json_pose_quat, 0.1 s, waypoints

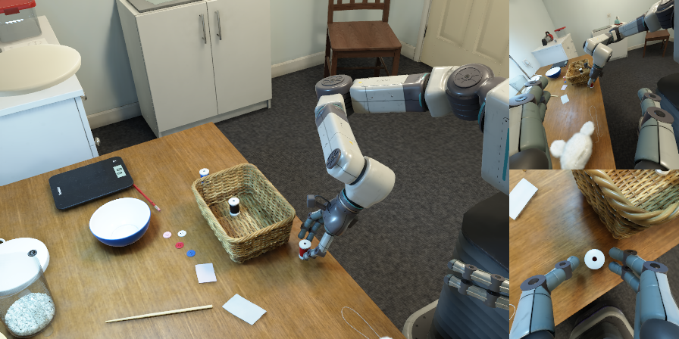R 553 -261 40, 47 -27 -84, -50 -87 0, 43, tips 0 -30 145, 12 30 146, -12 29 146. L 491 117 310, 0 -96 -26, -95 8 -29, 126, tips 0 75 145, 12 -74 147, -12 -74 147. Camera 985 351 847, -35 -71 -61, -88 47 -4
{"right": {"position": [0.553, -0.261, 0.040], "rotation": [0.074, 0.927, -0.248, 0.272], "gripper": 0.043, "thumb": [0.000, -0.030, 0.145], "index": [0.012, 0.030, 0.146], "middle": [-0.012, 0.029, 0.146]}, "left": {"position": [0.491, 0.117, 0.310], "rotation": [0.359, 0.468, -0.642, 0.489], "gripper": 0.126, "thumb": [0.000, 0.075, 0.145], "index": [0.012, -0.074, 0.147], "middle": [-0.012, -0.074, 0.147]}}

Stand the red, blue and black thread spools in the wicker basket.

{"right": {"position": [0.555, -0.262, 0.032], "rotation": [0.072, 0.927, -0.249, 0.272], "gripper": 0.039, "thumb": [0.000, -0.028, 0.145], "index": [0.012, 0.028, 0.146], "middle": [-0.012, 0.027, 0.146]}, "left": {"rotation": [0.359, 0.468, -0.642, 0.490]}}
